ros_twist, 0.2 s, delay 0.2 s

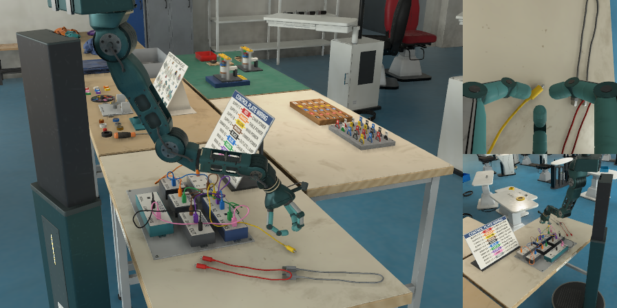R 440 -379 876, 3 -56 -83, -87 -42 25, 28, tips 0 -22 137, 19 11 136, -19 11 136. Base. Camera -682 -1389 1744, 60 70 -37, 76 -65 0

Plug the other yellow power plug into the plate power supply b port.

twist: {linear: {x: -0.005, y: -0.001, z: -0.009}, angular: {x: 0.00, y: 0.00, z: 0.00}}
gripper: {position: 0.028}
thumb: {thumb_x: 0.000, thumb_y: 0.000, thumb_z: 0.000}
index: {index_x: 0.000, index_y: 0.000, index_z: 0.000}
middle: {middle_x: 0.000, middle_y: 0.000, middle_z: 0.000}
cmd_vel: {linear: {x: 0.000, y: 0.000}, angular: {z: 0.00}}
